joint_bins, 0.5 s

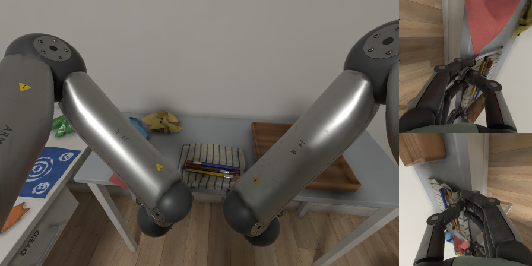R joints 115 0 -135 134 -69 -48 47, 484 -78 13, 72 6 -69, -69 7 -72, 0, tips 0 -10 146, 23 1 146, 0 7 149, -23 1 146. L joints 110 8 -130 136 -75 -51 42, 483 94 13, 72 -6 -69, 70 5 72, 0, tips 0 6 146, 23 6 143, 0 -11 149, -23 5 144. Torso joints 616. Base. Camera 139 7 551, 75 7 -65, 9 -100 0

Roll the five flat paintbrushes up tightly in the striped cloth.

148 108 111 130 157 134 134 0 128 128 128 128 128 128 128 128 128 128 128 128 130 129 130 128 128 130 126 0 128 128 128 128 128 128 128 128 128 128 128 128 128 128 128 128
